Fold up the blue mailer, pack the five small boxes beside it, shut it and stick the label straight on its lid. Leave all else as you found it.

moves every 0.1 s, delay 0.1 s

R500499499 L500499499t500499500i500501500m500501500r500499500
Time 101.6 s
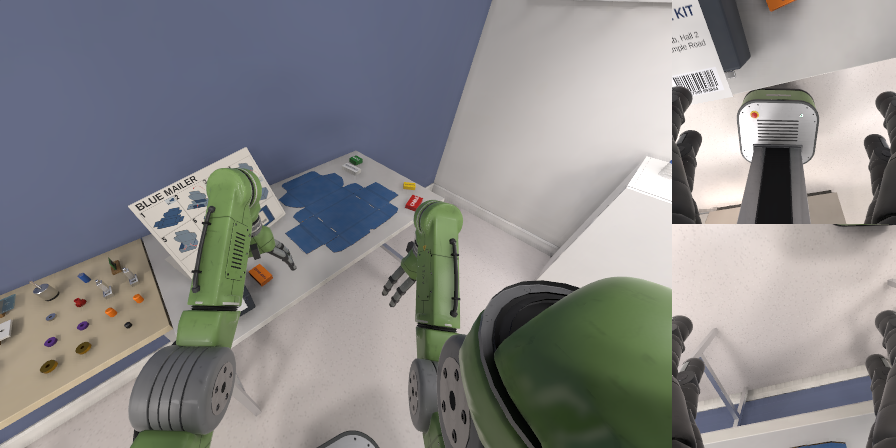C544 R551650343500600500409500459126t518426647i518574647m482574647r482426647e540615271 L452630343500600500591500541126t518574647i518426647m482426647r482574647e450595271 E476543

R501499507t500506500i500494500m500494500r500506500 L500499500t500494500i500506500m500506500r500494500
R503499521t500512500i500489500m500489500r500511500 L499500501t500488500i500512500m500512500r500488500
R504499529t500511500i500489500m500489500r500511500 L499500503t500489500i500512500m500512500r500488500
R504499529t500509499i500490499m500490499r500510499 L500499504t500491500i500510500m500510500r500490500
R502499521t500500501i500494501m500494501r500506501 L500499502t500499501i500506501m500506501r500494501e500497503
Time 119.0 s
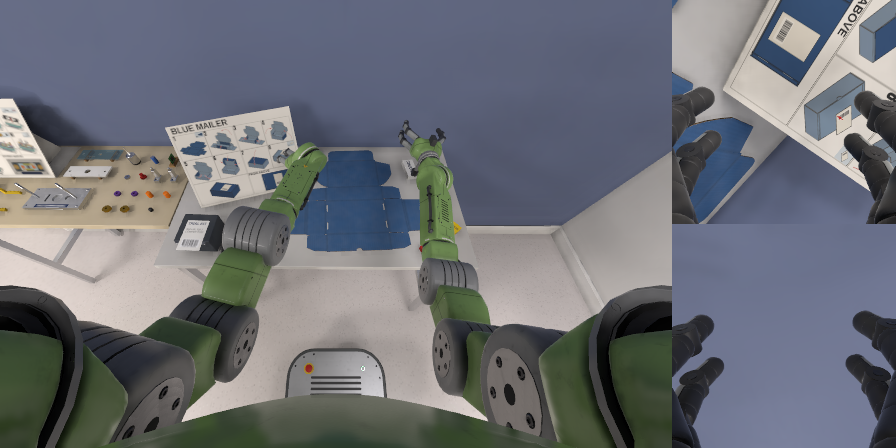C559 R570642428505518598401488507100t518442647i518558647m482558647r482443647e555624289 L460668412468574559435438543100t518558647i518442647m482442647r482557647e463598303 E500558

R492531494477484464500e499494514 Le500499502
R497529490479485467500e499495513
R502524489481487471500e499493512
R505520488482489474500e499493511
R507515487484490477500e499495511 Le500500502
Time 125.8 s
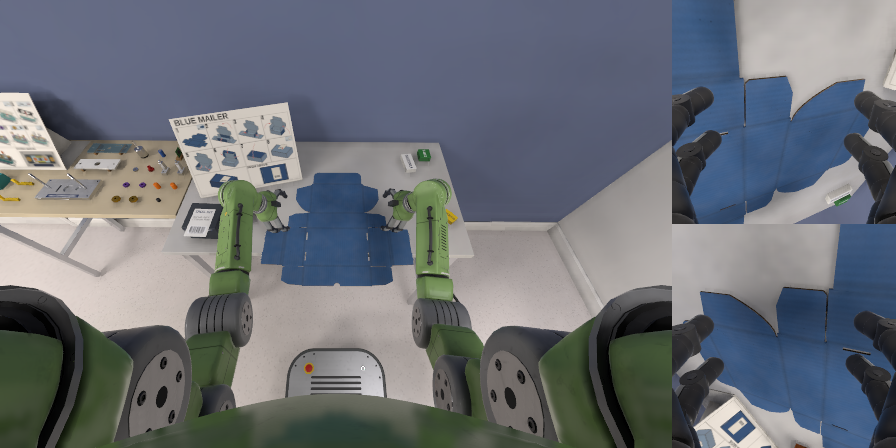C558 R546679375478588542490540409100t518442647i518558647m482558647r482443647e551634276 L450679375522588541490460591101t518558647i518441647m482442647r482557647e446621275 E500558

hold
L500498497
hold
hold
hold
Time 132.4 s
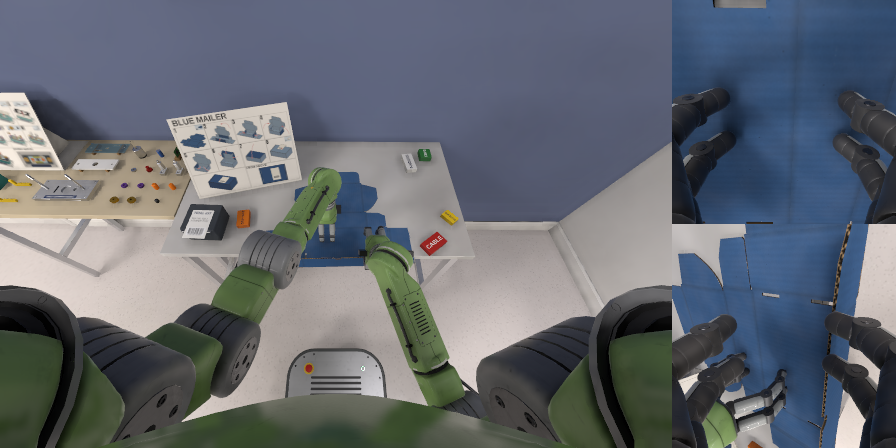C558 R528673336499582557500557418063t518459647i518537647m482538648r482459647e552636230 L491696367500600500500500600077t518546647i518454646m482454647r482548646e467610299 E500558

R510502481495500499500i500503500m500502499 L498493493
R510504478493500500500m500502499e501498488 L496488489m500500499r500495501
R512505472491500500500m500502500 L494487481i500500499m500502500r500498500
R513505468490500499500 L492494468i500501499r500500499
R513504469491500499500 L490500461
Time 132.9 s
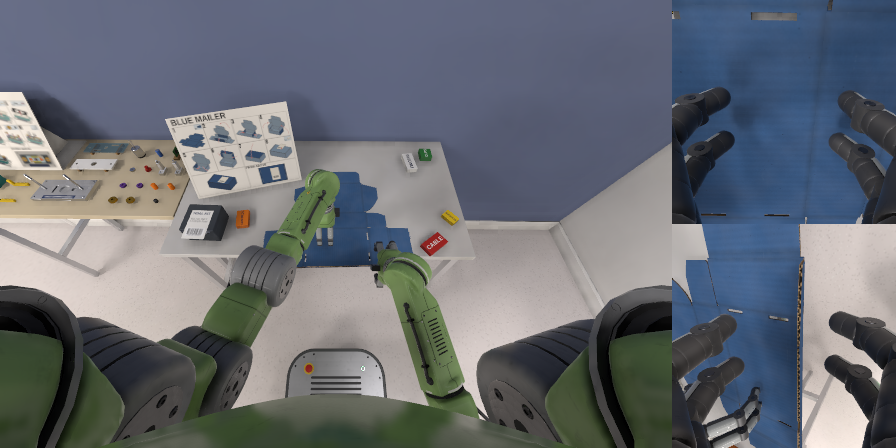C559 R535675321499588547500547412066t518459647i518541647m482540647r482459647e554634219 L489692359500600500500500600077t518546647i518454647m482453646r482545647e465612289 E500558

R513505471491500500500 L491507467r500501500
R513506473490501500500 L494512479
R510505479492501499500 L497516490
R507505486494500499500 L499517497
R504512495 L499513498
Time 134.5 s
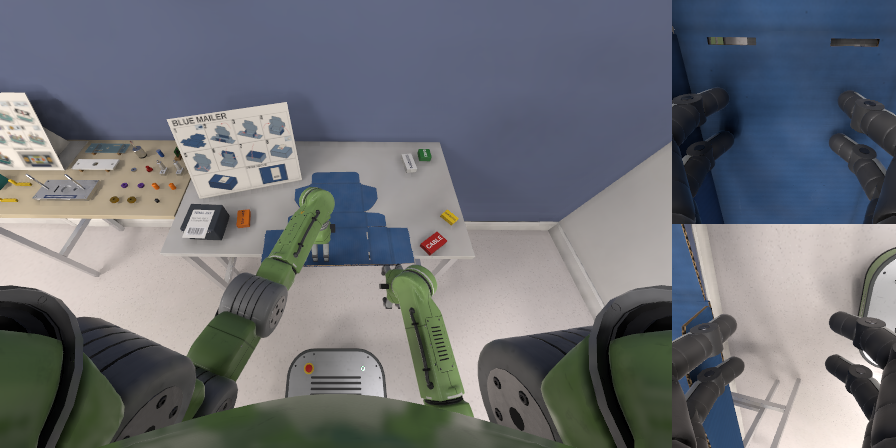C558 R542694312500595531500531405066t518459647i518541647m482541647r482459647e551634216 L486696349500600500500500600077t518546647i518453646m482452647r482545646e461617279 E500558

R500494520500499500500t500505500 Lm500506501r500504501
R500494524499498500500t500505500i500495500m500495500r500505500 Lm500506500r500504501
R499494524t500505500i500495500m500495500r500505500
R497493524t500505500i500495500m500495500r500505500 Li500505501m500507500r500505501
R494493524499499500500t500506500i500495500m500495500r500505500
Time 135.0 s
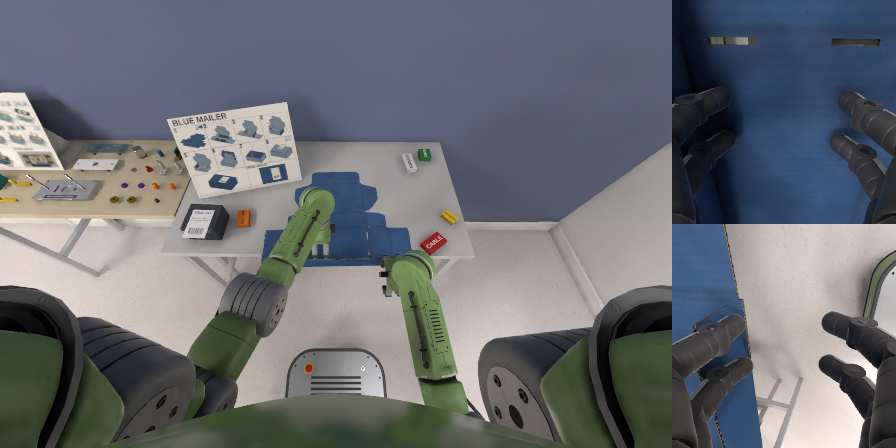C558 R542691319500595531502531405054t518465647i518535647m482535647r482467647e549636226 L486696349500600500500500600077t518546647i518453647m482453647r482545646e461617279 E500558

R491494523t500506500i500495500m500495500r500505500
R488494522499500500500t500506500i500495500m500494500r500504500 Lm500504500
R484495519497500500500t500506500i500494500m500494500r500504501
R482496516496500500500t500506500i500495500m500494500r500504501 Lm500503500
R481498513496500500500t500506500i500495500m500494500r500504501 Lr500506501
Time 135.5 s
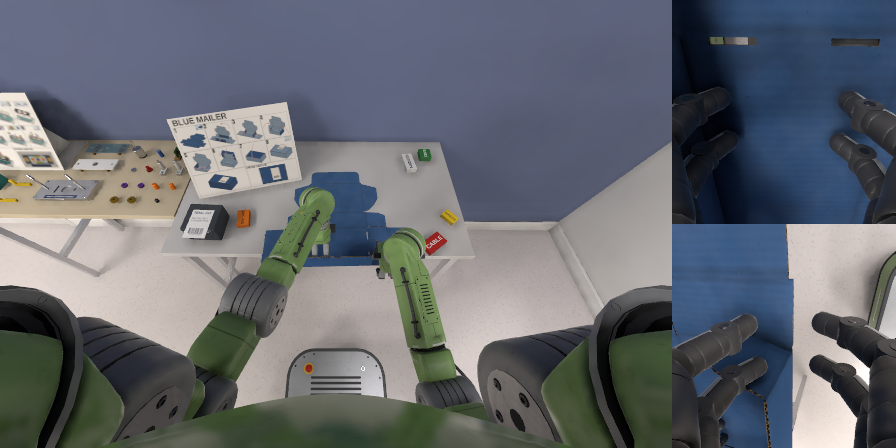C558 R536687331500596528502528404036t518475647i518527647m482527647r482479646e548637239 L486696349500600500500500600077t518546647i518453647m482456647r482545646e461617279 E500558

R480499509495500500500t500506500i500495500m500494500r500505500 Li500506500
R480501503494500500500t500506500i500494500m500494500r500506500 Lm500501500
R481502499493499500500t500506500i500495500m500498500r500501500 Lm500501501
R484502494494499500500t500506500i500494500m500499499 Li500506501
R489502492495500500500t500506500i500494500 Lm500500501r500506501
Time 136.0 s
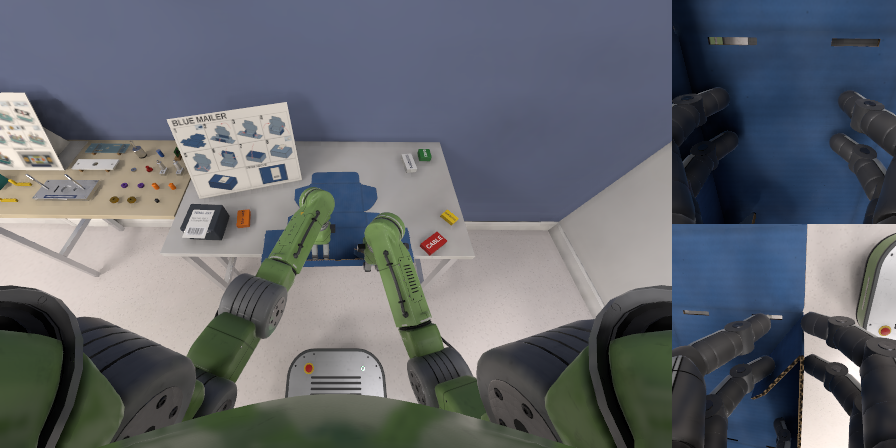C558 R526687334500598519503519402019t518484647i518519647m482522648r482485647e546636249 L486696349500600500500500600077t518546647i518453646m482456646r482545646e461617279 E500558

R494502496t500506499i500499499r500500499 Li500507501r500507501
R499501502t500506500 Lm500500501
R500501504499500501500t500505500 Lm500499501
R500500504t500504500
R500500503t500504497i500490497m500491497r500509497 Lr500508501
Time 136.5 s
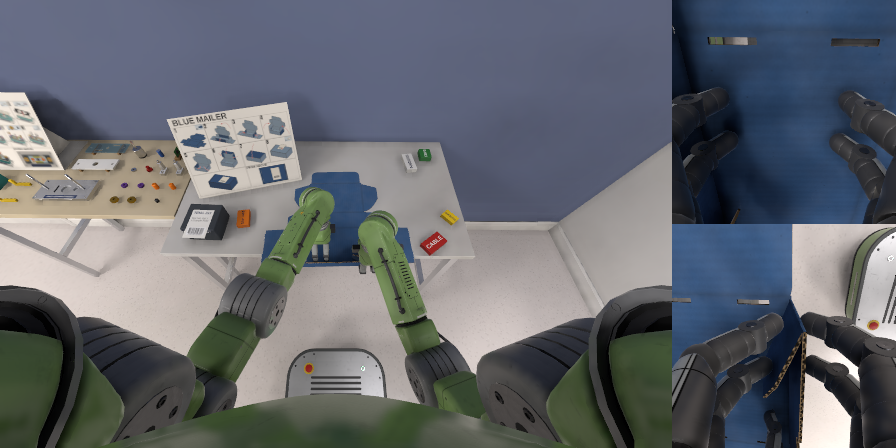C558 R523687332500599514503514401010t518493647i518519647m482522647r482483647e546635251 L486696349500600500500500600077t518546647i518453646m482456646r482545646e461617279 E500558

Rt500510494i500478492m500480493r500520492 Li500508501m500498501
Rt500516490i500468485m500471487r500529485
Rt500515490i500471484m500474487r500526485 Lm500497501
Ri500473486m500478489r500520489
Rt500515491i500474486 Lr500509501
Rt500511493i500480490m500483492r500515492 Lm500496501
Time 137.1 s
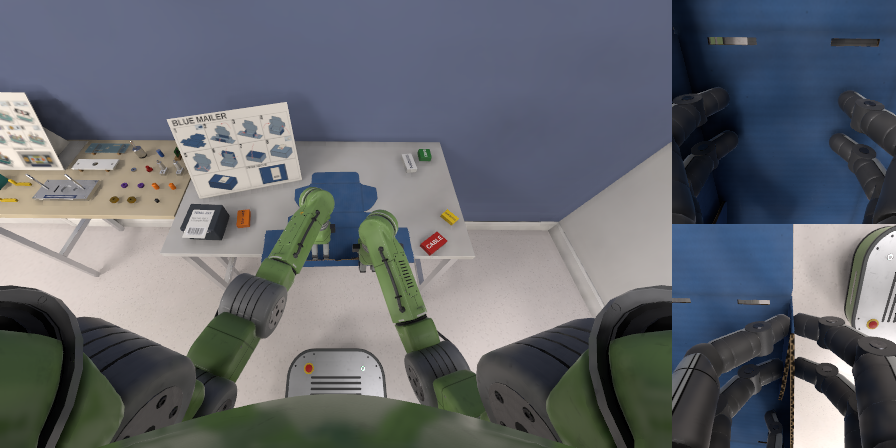C558 R523688332499599514503514401000t518499643i518513645m482512644r482493643e546635251 L486696349501600500500500600077t518546647i518453647m482456647r482545647e461617279 E500558

Rt500504498i500493497m500494498r500505498 Li500509501
Rt500499500i500501500m500501500r500499500 Lm500495501
Rt500499500i500501500m500501500r500499500
Rt500498500i500501500m500501500r500498500
Rt500498500i500501500m500501500r500498500 Lm500494500r500510500
Rt500492500i500505500m500506500r500494500
Rt500482502i500513500m500515501r500484502 Li500510501
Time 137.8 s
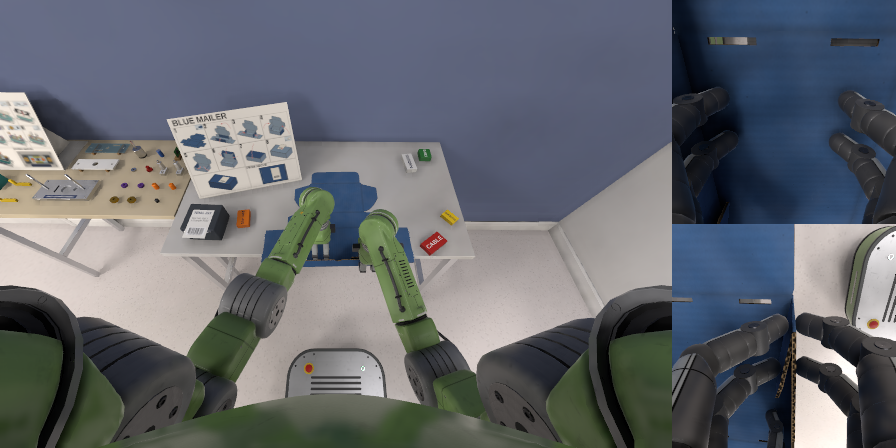C558 R523687332499599514503514401004t518496644i518516646m482516645r482490644e546635251 L486696349501600500500500600077t518546647i518453647m482456647r482545647e461617279 E500558

Rt500477502i500521500m500523501r500475502 Lm500493500r500511500
Rt500476502i500526499m500523501r500469501
Rt500480501i500519500m500519501
Ri500509500m500509500r500489500
Rt500493500i500500501m500502500r500498501 Lm500498500
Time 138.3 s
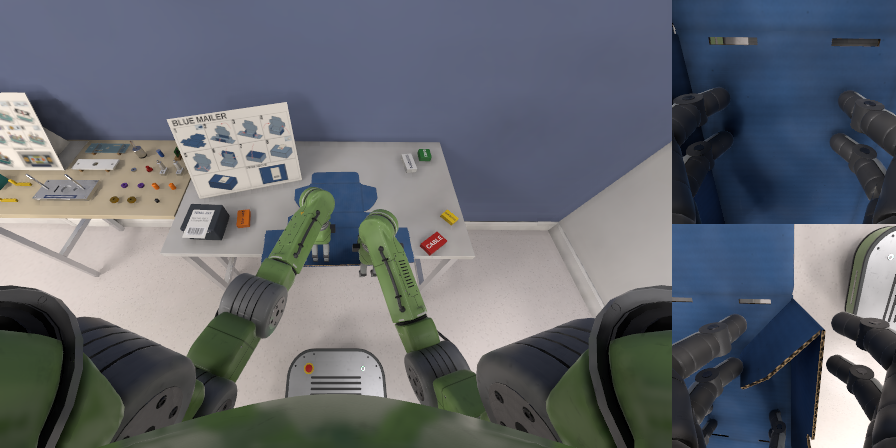C558 R523687332499599514503514401064t518463647i518544646m482544646r482457646e545635251 L486696349500600500500500600077t518546647i518454647m482452647r482546647e461617279 E500558

Ri500497501m500498500
R500498502m500496500 Lr500511500
R500485502 Lm500499501
R500471502r500501500 Lm500500501
R502467505499502501500
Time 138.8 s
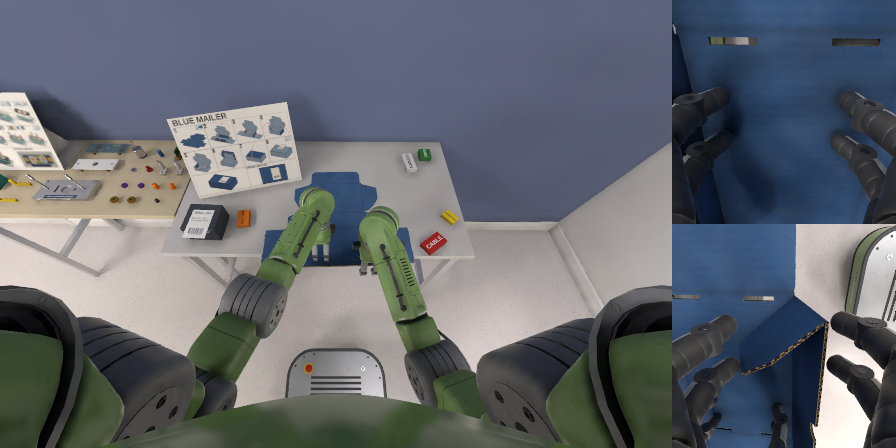C558 R523682332499599514503514401066t518459646i518542647m482541646r482456647e545634251 L486696349500600500500500600077t518546647i518454647m482452647r482546647e461617279 E500558

R505470510498506502500r500502500 Li500510500m500501500
R510483517496510505500r500502500
R514495524495513507500r500502500 Lm500501500
R516500527494515507500 Lm500501500r500509500
R516501526495515507500 Li500509501
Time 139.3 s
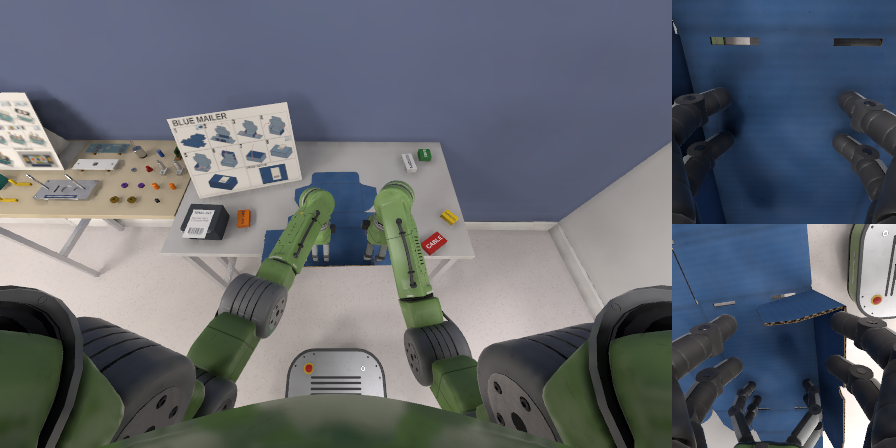C558 R527672339494599510488509401066t518459646i518541647m482541646r482458647e545629260 L486696349500600500500500600076t518546647i518455646m482453646r482548646e461617279 E500558

R516501526495515507500 Lm500502501r500508501
R516501526495515508500 Li500509501
R516501526496515508500 Lr500508501
R516501525496515507500 Lr500508501
R515501525495515507500 Lm500503501
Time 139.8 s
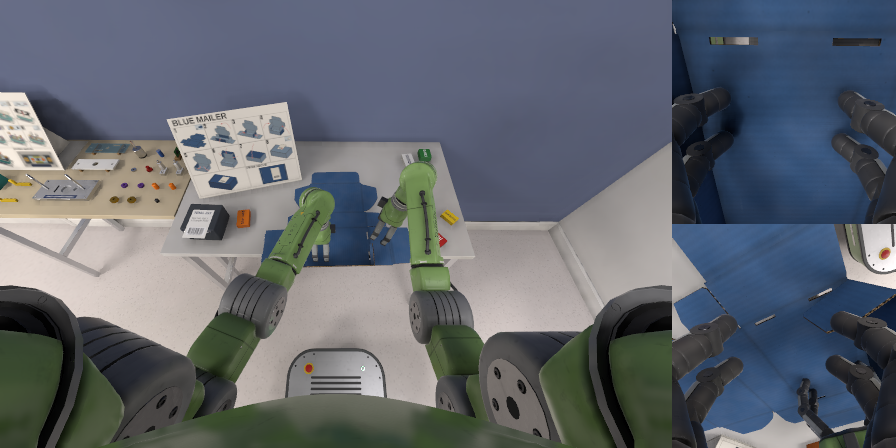C558 R537672353480598503457494410066t518459646i518541647m482541646r482458647e548624275 L486696349500600500500500600076t518546647i518454646m482452647r482547647e461617279 E500558

R515502525495516507500 Lm500504501r500507501
R514502523496516507500 Lm500504500
R511503520496515507500 Lm500505500
R507504518495515507500
R504505516495516508500 Li500509501m500505500
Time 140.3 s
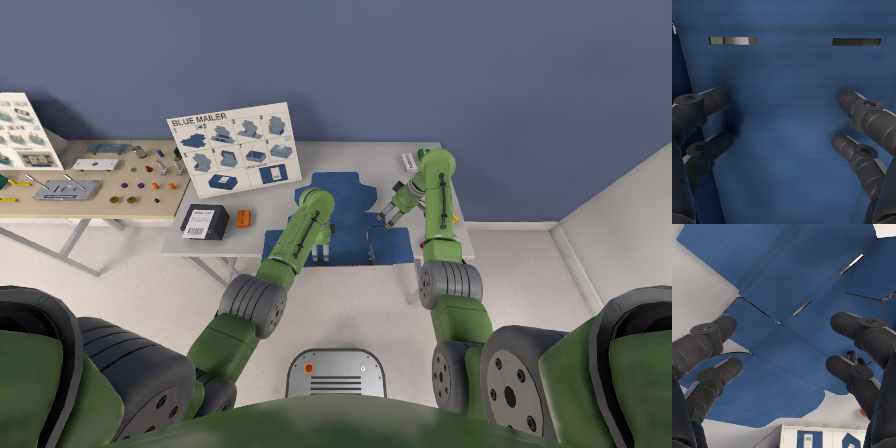C558 R544673365467594502435478427066t518459646i518541647m482541646r482458647e553619287 L486696349500600500500500600076t518546647i518454646m482452646r482547647e461617278 E500558

R503506514496516508500 Lm500505500r500507500
R502507513496515507500
R501506513496515507500
R502506513495516507500 Lm500504501r500506501
R502506513495516507500 Lr500506501
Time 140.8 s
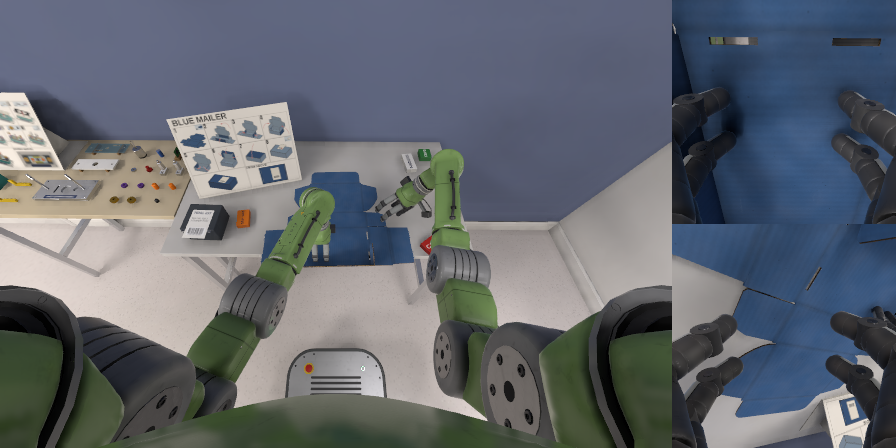C558 R545676371455589504422463449066t518459646i518541647m482541646r482458647e557616294 L486696349500600500500500600076t518546647i518454646m482454646r482547646e461617279 E500558

R502506513496515508500
R502507513496515508500
R501507513495515507500
R501506511496513506500 Lr500506501
R501506508497511505500
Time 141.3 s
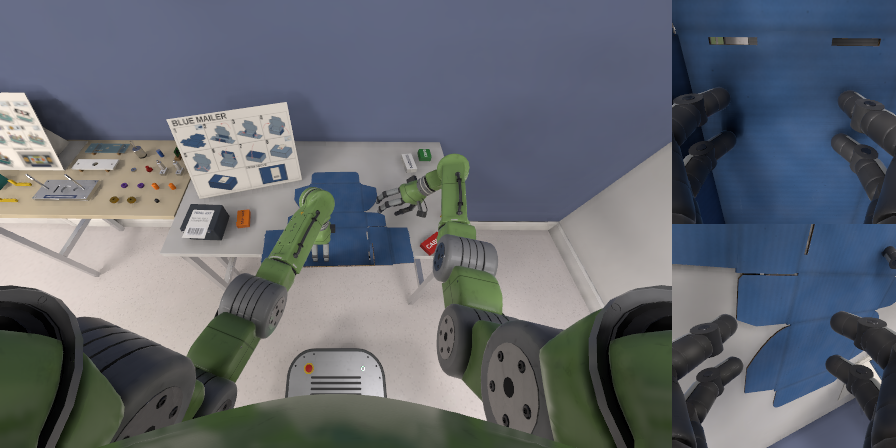C558 R545679378445583511418448477066t518459646i518541647m482541646r482458647e561614298 L486696349500600500500500600077t518546647i518454647m482454647r482547646e461617279 E500558

R500510505 L499513497504500500500
R499514503500502501500 L499513496508500500500i500510501r500506501
R499518501 L499512496511500500500
R499520500 L499512496513500500500r500504500
R499518501 L499513497513499500500m500503501
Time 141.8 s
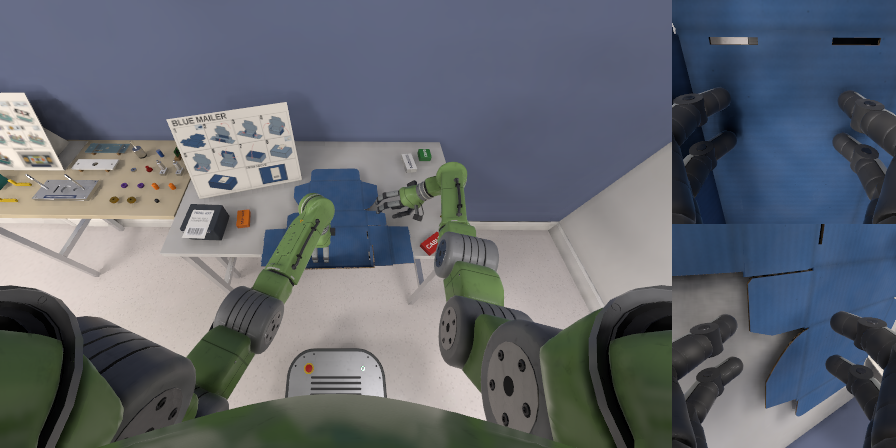C558 R546686380442580514419443487066t518459646i518541647m482541646r482458647e563615300 L486696348500599510500490599076t518546647i518454646m482455646r482548647e459619273 E500558

R497515501 L499513498510499500500r500503500
R489510501 L499514499507500500500r500502500
R480505501 Lm500502501r500501500
R477503501 Lm500501501
R478502501499500499500 L499514501501499500500i500508502r500500501
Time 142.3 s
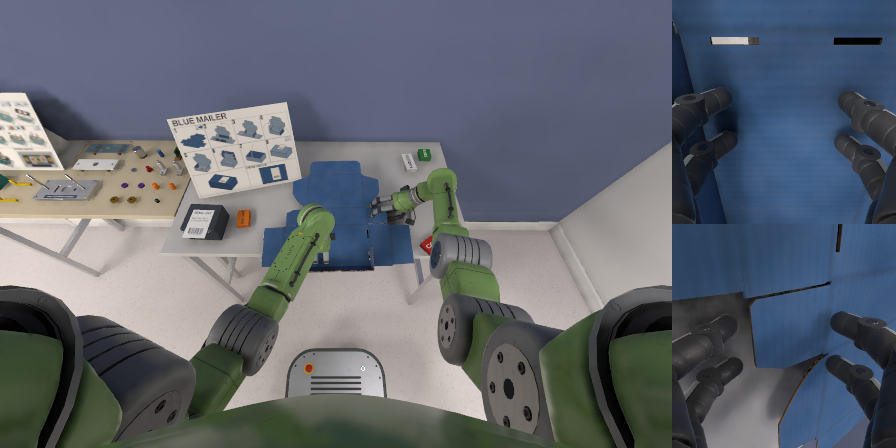C558 R540691381442580514419444487065t518460646i518541647m482541646r482458647e561616301 L486695348500598521500479598075t518546647i518455646m482455646r482549647e457621265 E500558

R483499501498501498500 L499515502498499500500r500499501
R487495502497501496500t500498501 L499515503495499500500m500500501r500498501
R487491503496501493500 L499516502491499500500
R484490503497501490500 L499517502489500500500i500508501r500498500
R485493502499501491500 L499516501491500500500
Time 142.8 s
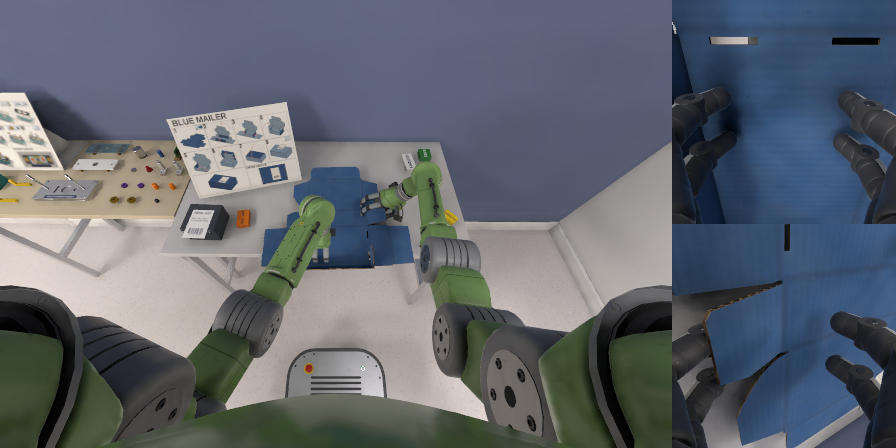C558 R532688380448585512415449490068t518457647i518541647m482541646r482458647e555617300 L486695348500599511500489599076t518546647i518454647m482455647r482548647e459619272 E500558

R487495501500501492500t500502500 L498515499494499499500m500501501r500498500
R485496500500501491500t500503499i500495499m500494500r500506499 L498514498497499500500r500498501
R482498500500502488500t500507499i500488499m500488499r500513499 Li500510501r500498501
R477501500500502486500t500500499i500501500m500501500r500502500 Li500507501r500497501
R472505499500502484500t500498500e476503499 Lt500496500i500509500m500508500r500492501e499504497
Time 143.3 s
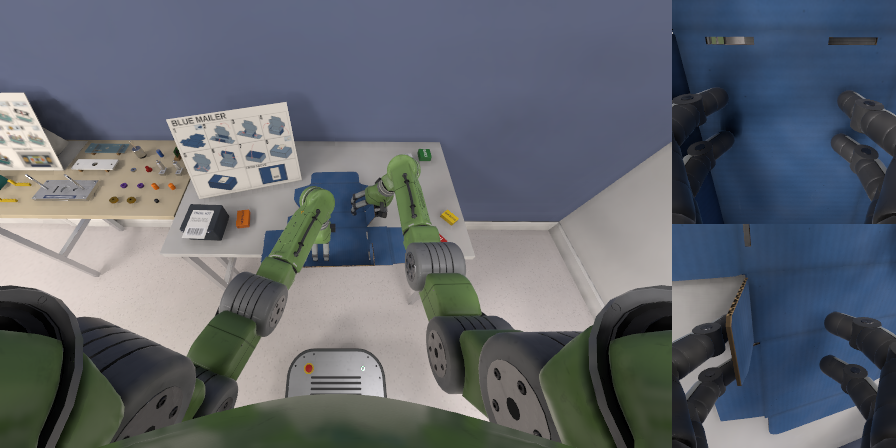C558 R523686380468594512405468493056t518462646i518535646m482534646r482463646e547617297 L486696349500600499500501600078t518546647i518452647m482453647r482547646e461617279 E500558

R472508500501502485500r500495500 Lt500491499i500514499m500513499r500486499
R474511500501502487500i500503500r500497500 Lt500489499i500517499m500517499r500482499
R479513500500501489500 Lt500493499i500516499m500515499r500485499
R483515500500501491500r500499500 L499513496500500500500t500499500i500510500m500507500r500494501
R486515500501501493500t500502500r500501500 Lt500502500i500504500m500502500r500503501
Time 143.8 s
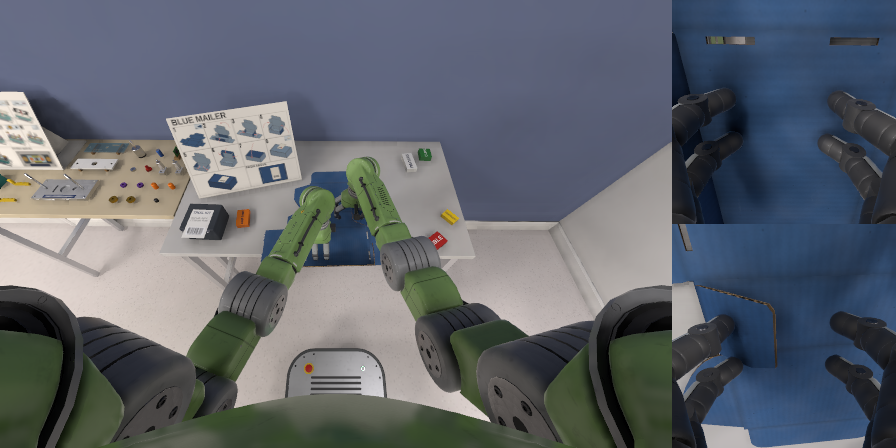C558 R511691380493599513400493496068t518457647i518541647m482541646r482458647e535616298 L486696349500600499500501600063t518539646i518459646m482460646r482534645e461616279 E500558

R489514500501501495500r500501500 Lt500503501i500501501m500500501r500506502
R494509500500501497500t500503500 Lt500504501i500499501m500499501r500507501
Lt500504501i500498501m500498501r500508501
Rt500506500 Lt500505500i500497501m500497501
Lm500496501r500508501
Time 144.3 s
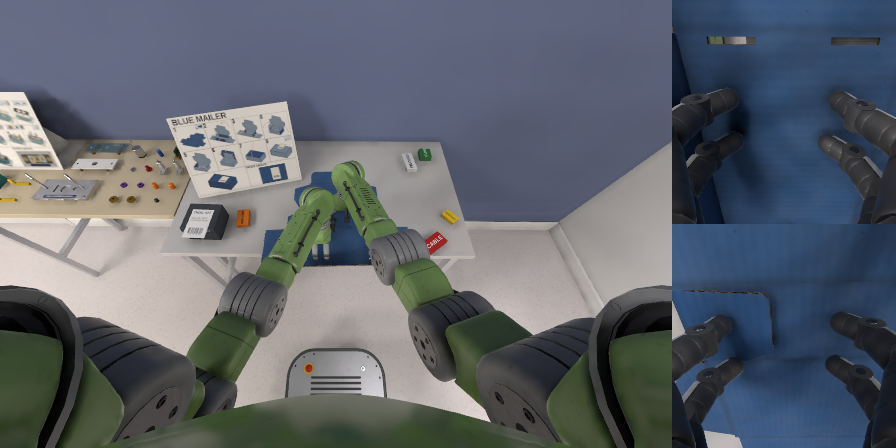C558 R508694381501599514400501498070t518455646i518541647m482541646r482459647e530614301 L486696349500600500500500600063t519539646i518460645m482460646r482536645e461616279 E500558

R499502499500499502500t500502501i500504500m500505500r500496500 L499512497
R498492499499498504500t500501501i500505500r500495500 L498505496t500502500m500497501r500507501
R498480499499496506500 L498497496t500500501i500499501m500499501r500506501
R501476499498491503500 L499485497t500498501i500499501r500504501
R505478496496485499500t500499500 L500473498t500498500
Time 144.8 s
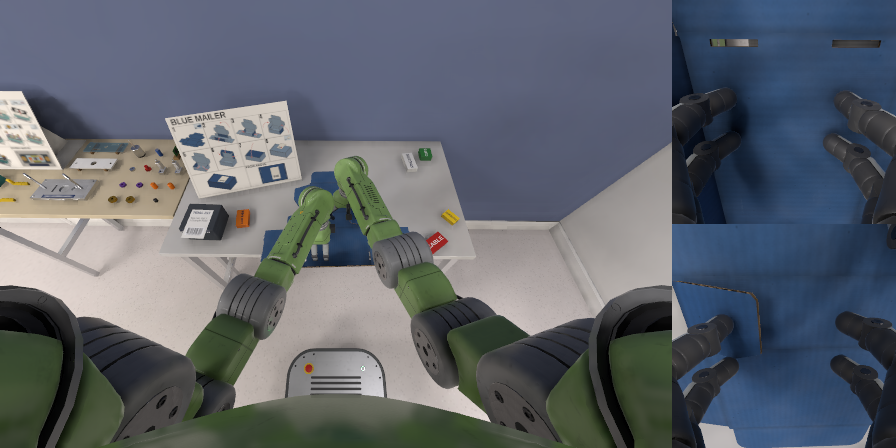C559 R507689379496599512400497492073t518456647i518545647m482545646r482455647e531614298 L486694347500600499500501600069t518543647i518458646m482458646r482541646e461616276 E500558

R507479496495483497500 L500468498
R507481496495483497500t500498499 L500469497
R506483496495482497500 L499472496500500500500
R506485495495482497500 L497475494501500500500
R505488491496482498500 L493482488502500500500
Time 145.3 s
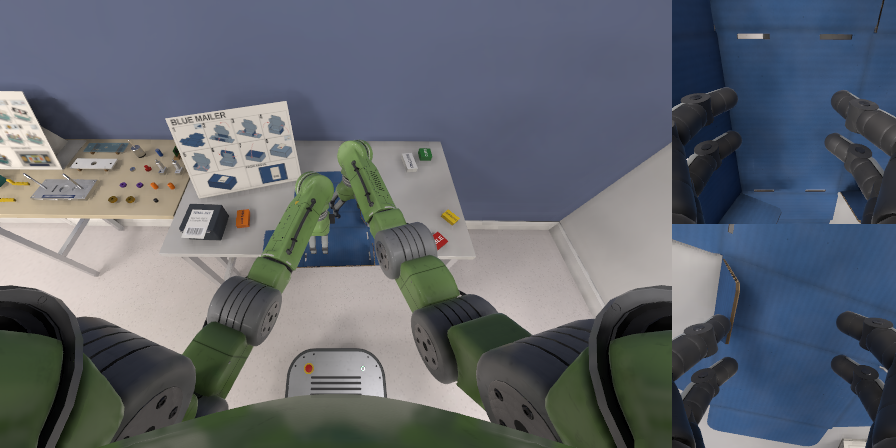C559 R511679377498600503408499461075t518454646i518546647m482545646r482454647e532609301 L485678346500600501500499600066t518541646i518459647m482459647r482541646e460610273 E500558

R503493486498482499500 L490489482503500501500e492503479
R502496483500482499500e501502495 L488494476503500501500e490512472
R501498482500482499500e500498494 L487498472504499500500e488517468
R501499482500482500500 L485501471504499500500e487513465
R501499482500482500500 L485502472505500500500e487508465
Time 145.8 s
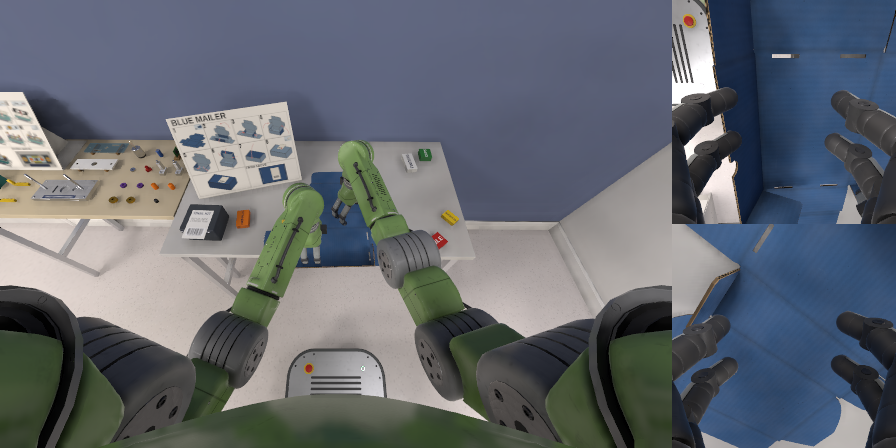C559 R512677370500600500427500432076t518454646i518546647m482545646r482454647e533609297 L479674335500600508499492600066t518541646i518459647m482459647r482541646e455615259 E500558

R501499483500481500500 L485502472505500500500e488509465
R502499483500481500500e501506493 L486501472504499500500e488509465
R502499483499482500500 L486501472504499501500
R502498483500482500500e501500494 L486501472505500501500e488504464
R502499482500482500500e501498494 L485502471505500501500e488508463
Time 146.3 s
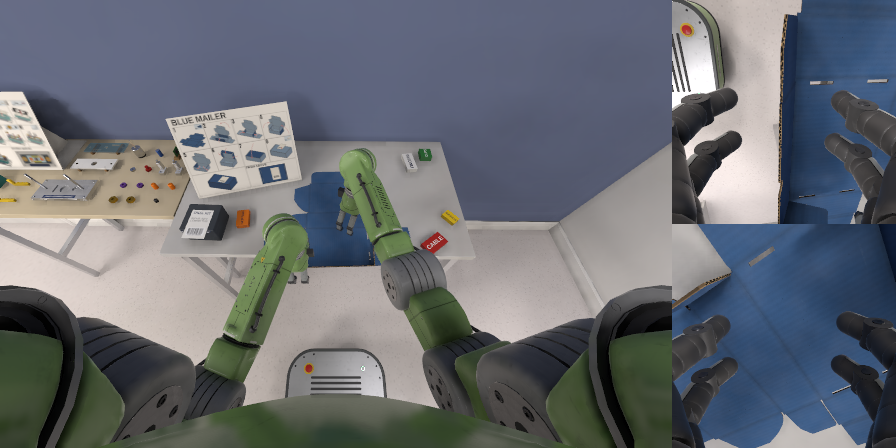C559 R513676361500600500456500410076t518454646i518546647m482545646r482454647e534613288 L471675320500598518498482598066t518541646i518459647m482459647r482541646e447618238 E500558

R501500482500482500500e501497494 L485501472505499500500e489509464
R502508482500482500500 L485501472504499500500
R503518483500482500500 L486501472504500500500
R503530486500482500500 L487502474505500501500
R502538488500485500500 L488504478504500501500
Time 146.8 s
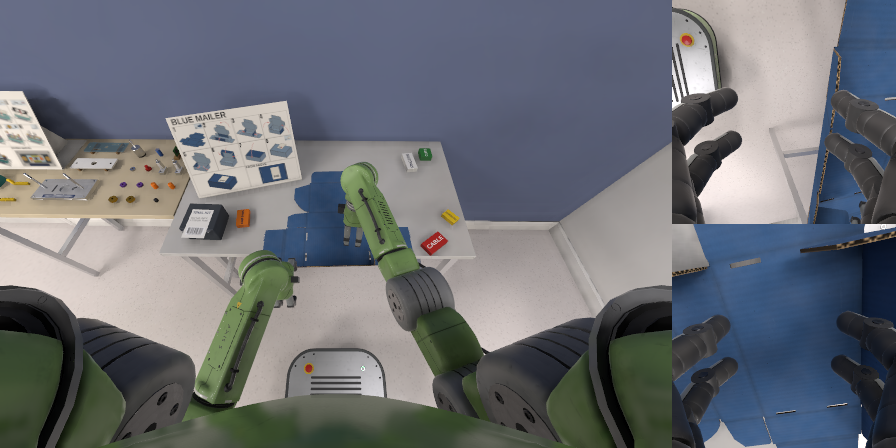C559 R514679353500600500486500401076t518454646i518546647m482545646r482454647e536615280 L464674307500597526498474597066t518541646i518459647m482459647r482541646e441619218 E500558

R502536491500490500500 L492507487503500500500
R501529496501495500500 L495509495
R500524499 L498511501
R500520499 L499513505
R501515497 L500520510
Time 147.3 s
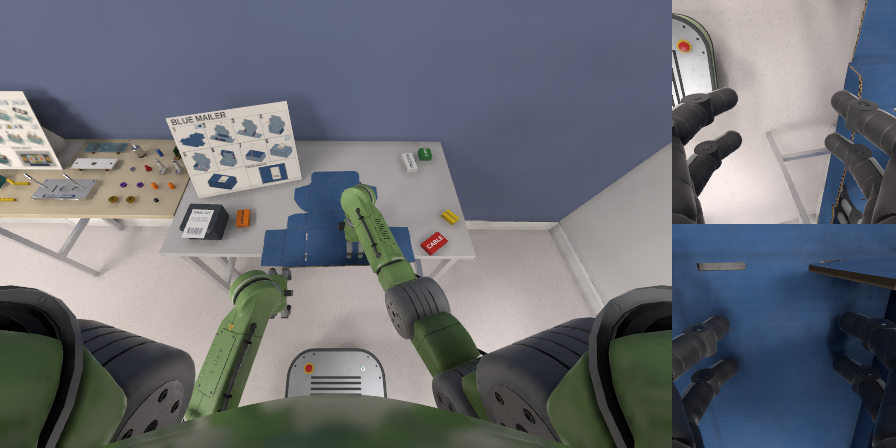C558 R514696351500600500503500400078t518454646i518548646m482547646r482455646e537622278 L460679302500595530498470595066t518541646i518459647m482459647r482541646e439620209 E500558

L500528515
Ri500497501m500499501 L500530518
Rr500499501 L500527517
Ri500497502m500498502 L500516510
Ri500496502 L500505504
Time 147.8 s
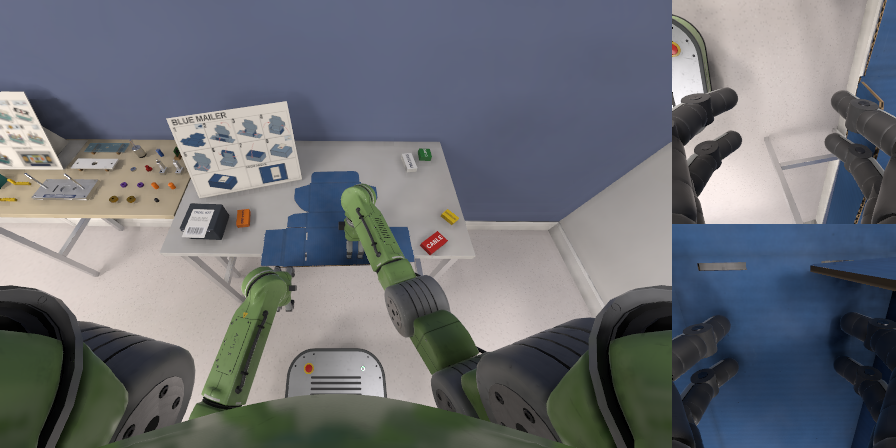C558 R514696351500600500503500400078t518454646i518548645m482547646r482455646e537622279 L459693310499595530498470595066t518541646i518459647m482459647r482541646e443627216 E500558

Rr500497502
Ri500495502m500497502
hold
hold
Ri500495501r500497501
L500501503
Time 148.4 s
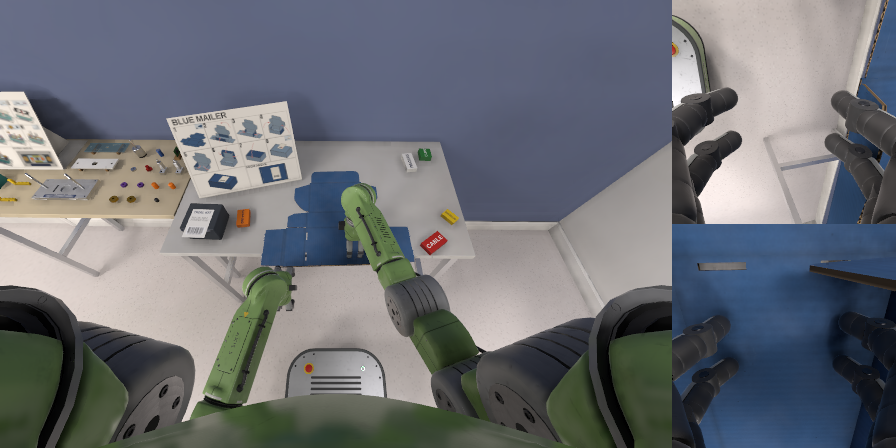C558 R514695352500600500503500400077t518454646i518547647m482547647r482455647e537622280 L459693310499595531498469595066t518541646i518459647m482459647r482541646e443627217 E500558

Rm500497501r500496501
Ri500494501
hold
hold
Ri500494501r500496501 L501497511t500495500i500505500m500505500r500495500
L502493520
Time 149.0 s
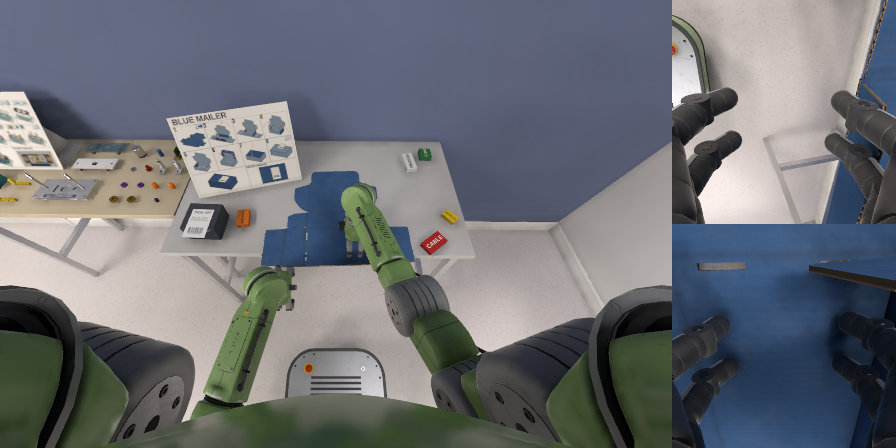C558 R514695352500600500503500400077t518454646i518547647m482546647r482455647e537622280 L459693311499595530498470595066t518541646i518459647m482459647r482541646e443627218 E500558

Ri500494501r500496501 L502491524500499500500t500495500i500505500m500505500r500495500
L502491524t500495500i500505500m500505500r500495500
Ri500493501 L504491524t500495500i500505500m500505500r500495500
L506492524499500500500t500495500i500505500m500505500r500495500
L509493523498500500500t500495500i500505500m500505500r500496500
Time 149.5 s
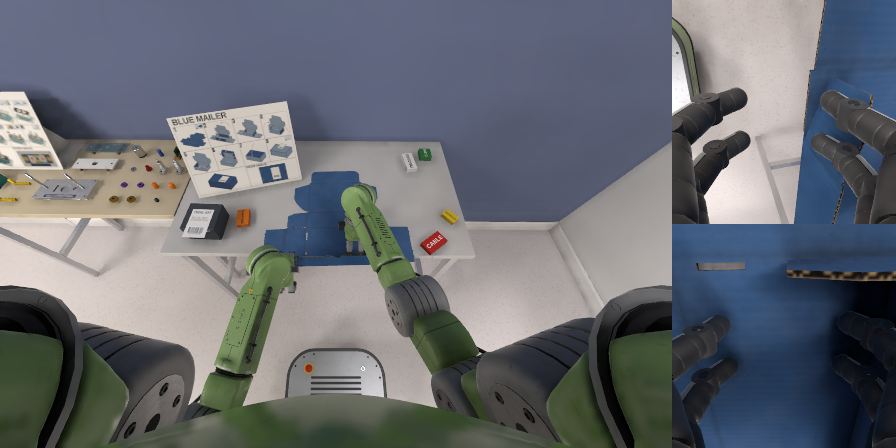C558 R514695352500600500503500400076t518454646i518547647m482546647r482454647e537622280 L461689323499595530497470595050t518533646i518466647m482466647r482529646e446629228 E500558

Rr500496501 L512494522498500500500t500495500i500505500m500505500r500496500
L515495520497500500500t500495500i500505500m500505500r500496501
L517497518496500500500t500495500i500505500m500505500r500497501
L519498515496500500500t500496500i500505500m500505500r500497501
R500515497500500500500 L521499510495501500500t500496500i500505500m500505500r500496500
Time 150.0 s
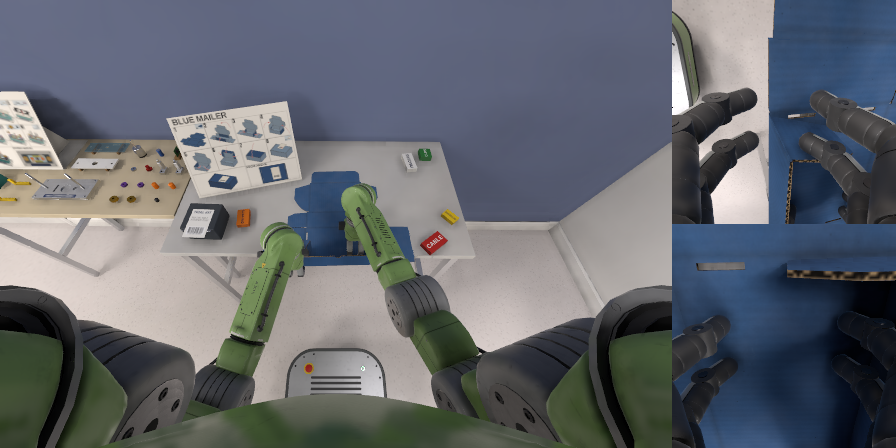C558 R514695352500600500503500400076t518454646i518547647m482546647r482454647e537622280 L468686332499597526496474597036t518525646i518473647m482473647r482521646e448630241 E500558

Rr500495500 L521501504494501499500t500496500i500505500m500505500r500495500
L519501500494500499500t500496500i500505500m500501500r500501500
L515502495494500500500t500496500i500505500r500502500
Ri500493500m500498500 L511503493495500500500t500496500i500501500m500499500
L506502497497500499500t500496501
